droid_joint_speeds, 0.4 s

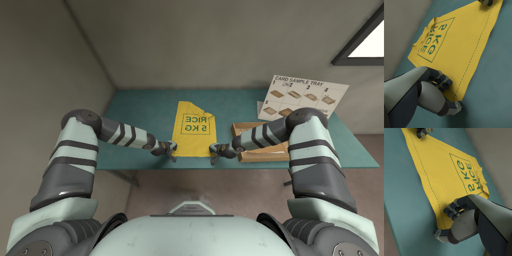R joints 94 25 33 106 13 31 -47, 443 -130 816, -12 -4 -99, 91 39 -12, 37, tips 12 14 104, 18 64 105, 3 65 105, -11 65 102. L joints 92 24 37 102 16 30 -46, 458 118 816, -11 4 -99, -92 37 12, 38, tips 13 -13 104, 18 -65 105, 3 -64 105, -11 -66 102. Torso joints 827. Base. Head 0 55. Camera 129 0 1549, 57 0 -82, 0 -100 0

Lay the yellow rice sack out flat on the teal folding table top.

[-0.08, 0.14, -0.18, 0.42, -0.42, 0.53, -0.30, 0.53, 0.000, 0.000, 0.000, 0.000, 0.000, 0.000, 0.000, 0.000, 0.000, 0.000, 0.000, 0.000, -0.10, 0.16, -0.14, 0.49, -0.35, 0.63, -0.25, 0.52, 0.000, 0.000, 0.000, 0.000, 0.000, 0.000, 0.000, 0.000, 0.000, 0.000, 0.003, 0.000, -0.001, 0.000, 0.000, 0.000, 0.00, 0.00]
